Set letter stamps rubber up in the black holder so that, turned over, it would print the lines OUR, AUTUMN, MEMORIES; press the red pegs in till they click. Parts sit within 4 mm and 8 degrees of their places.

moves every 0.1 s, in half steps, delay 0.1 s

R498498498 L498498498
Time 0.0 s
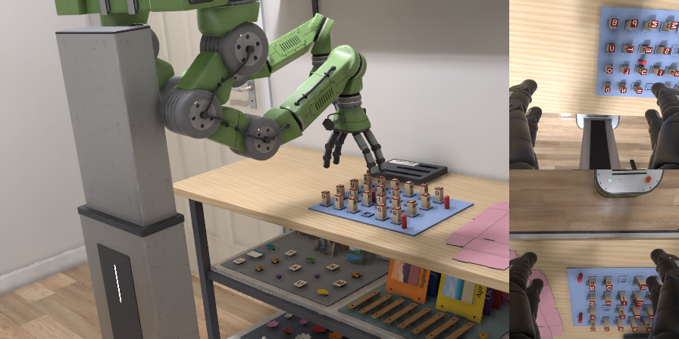C516 R546618671500600500433500575126t518426647i518574647m482574647r482426647e486583630 L540605765500600500567500426126t518574647i518426647m482426647r482574647e473558731

R511498511506500494500
R528496526513500485500
R541494542521500479500
R549490549524500474500e515540513
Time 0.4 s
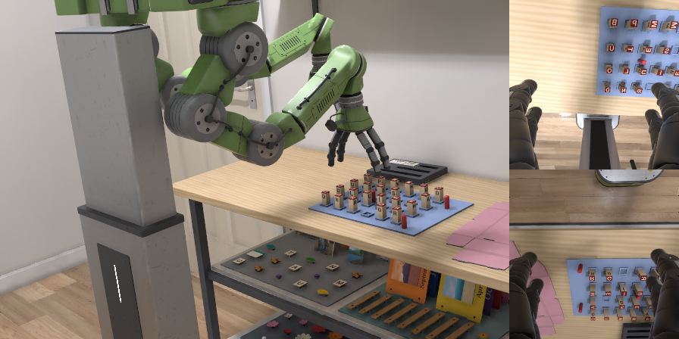C516 R552618676509599508433500575126t518426647i518574647m482574647r482426647e489590632 L541605765500600500567500426126t518574647i518426647m482426647r482574647e473558730

R557482550526500470500
R553474553528500470500 L496498500
R547470547526500472500
R541470542524500474500
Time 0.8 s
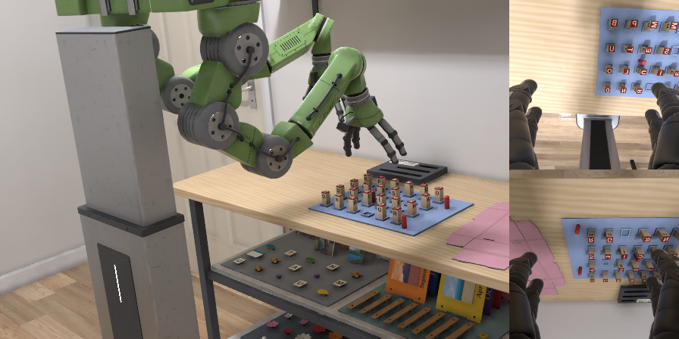C516 R565613687529592525433500575126t518426647i518574647m482574647r482426647e493597635 L541605765500600500567500426126t518574647i518426647m482426647r482574647e473558731

R526478526517500483500
R511490509507500492500
R500496500
hold
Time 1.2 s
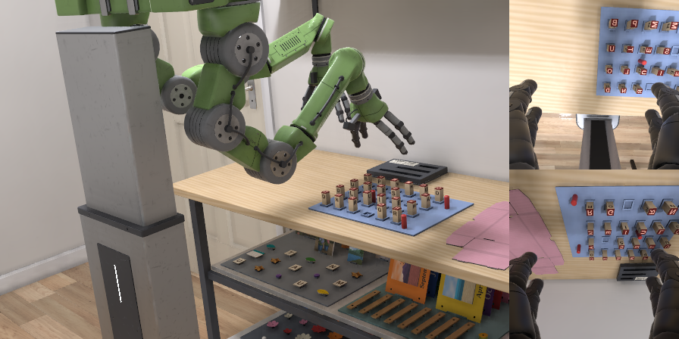C516 R569610691536588532433500575126t518426647i518574647m482574647r482426647e494599636 L541605765500600500567500426126t518574647i518426647m482426647r482574647e473558731

hold
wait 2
R496500498
hold
hold
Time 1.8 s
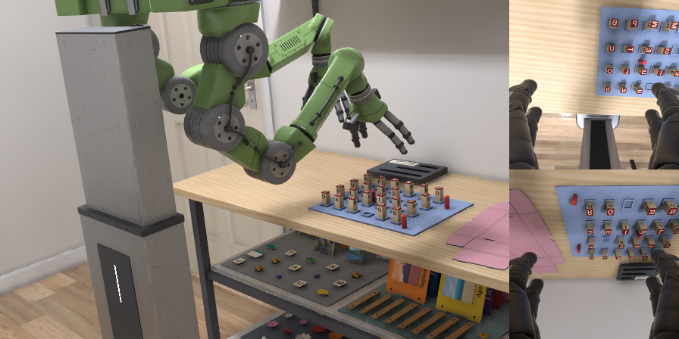C516 R568610691536588532433500575126t518426647i518574647m482574647r482426647e493600635 L541605765500600500567500426126t518574647i518426647m482426647r482574647e473558731

R500496502502500498500
R519480519511500487500
R538462536521500477500
R545450543526500472500
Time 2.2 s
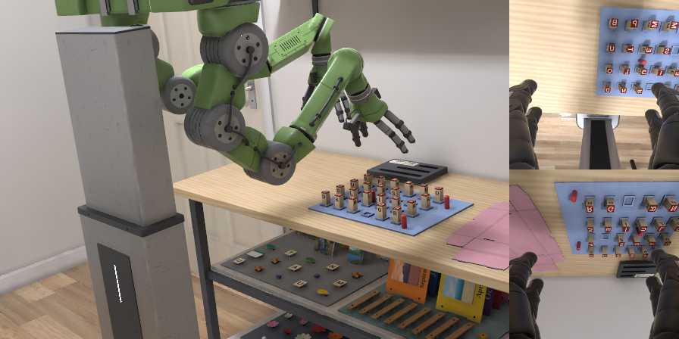C516 R570609692539585535433500575126t518426647i518574647m482574647r482426647e494600636 L540605765500600500567500426126t518574647i518426647m482426647r482574647e473558731

R536452538524500474500
R521466523517500483500
hold
hold
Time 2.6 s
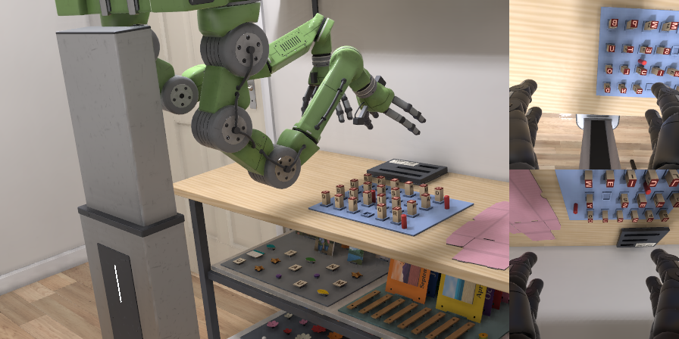C516 R579600700552571547433500575126t518426647i518574647m482574647r482426647e496603637 L541605765500600500567500426126t518574647i518426647m482426647r482574647e473558731

hold
hold
B500500497
B501501491
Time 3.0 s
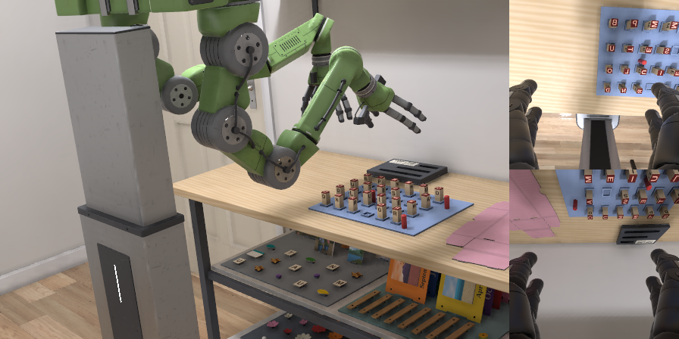C516 R579600700553571547433500575126t518426647i518574647m482574647r482426647e496603637 L540605765500600500567500426126t518574647i518426647m482426647r482574647e473558731

B502502484
B503503477
B504504470
B505504464
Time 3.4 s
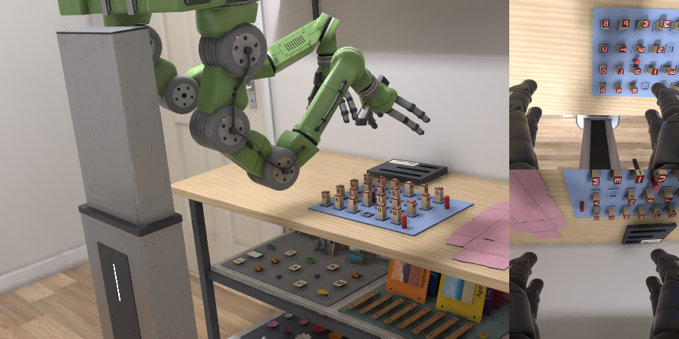C516 R581600693555571544438500578126t518426647i518574647m482574647r482426647e495603634 L547605761500600500563500422126t518574647i518426647m482426647r482574647e479558729

B505505458
B506506452
B507507446
R496498500 B508507441
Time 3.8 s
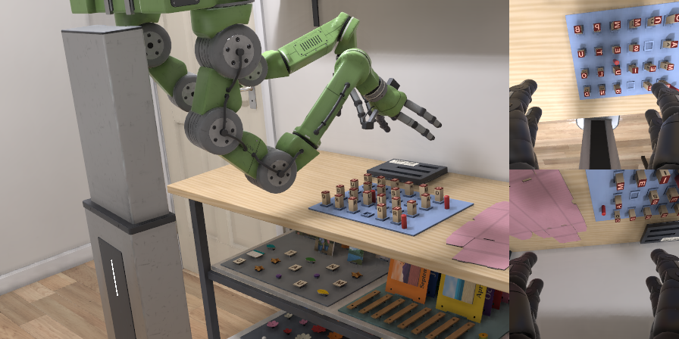C516 R586600677560571536448500586126t518426647i518574647m482574647r482426647e492603629 L560605748500600500552500415126t518574647i518426647m482426647r482574647e490558726

B508507436
B509507432
B510508428
B510509424
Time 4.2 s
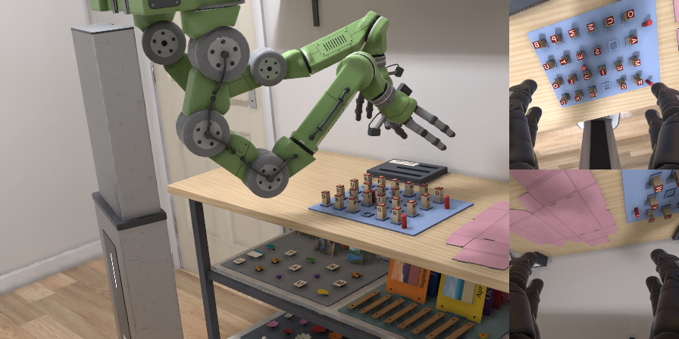C516 R589600652566571524466500594126t518426647i518574647m482574647r482426647e488603623 L578605727500600500535500406126t518574647i518426647m482426647r482574647e504558718

B510509420
B510509419
B511510416
B511510415
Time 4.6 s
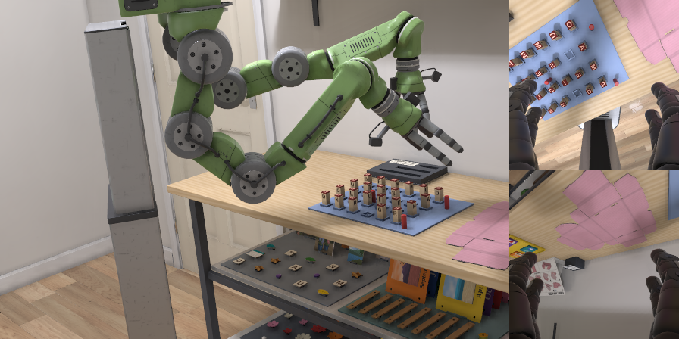C516 R586600621570571508489500599126t518426647i518574647m482574647r482426647e480603617 L593605696500600500512500401126t518574647i518426647m482426647r482574647e519558705

B512510414
B512510413
B512510413
B511509413
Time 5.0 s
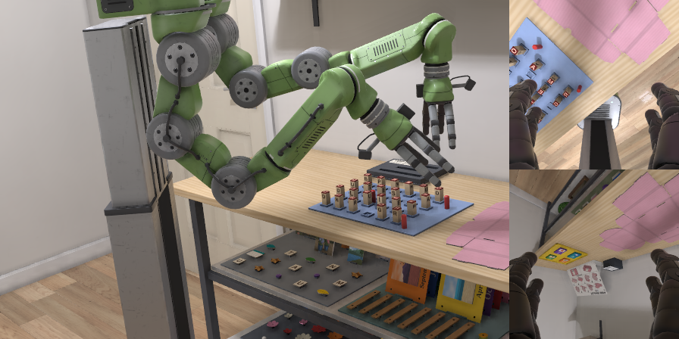C516 R577600594570571492511500599126t518426647i518574647m482574647r482426647e474603613 L600605665500600500489500401126t518574647i518426647m482426647r482574647e529558692

B511509415
B511509417
B511510419
B510509422
